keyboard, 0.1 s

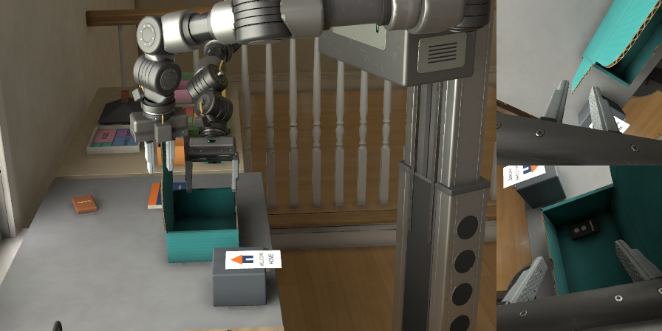R -106 739 1757, -3 72 -69, -100 2 6, 97. L -201 614 1582, -5 99 13, 94 0 34, 30. Base. Camera 863, -1 36 93, 100 3 0

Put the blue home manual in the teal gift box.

R> f2 w23 l1 z4
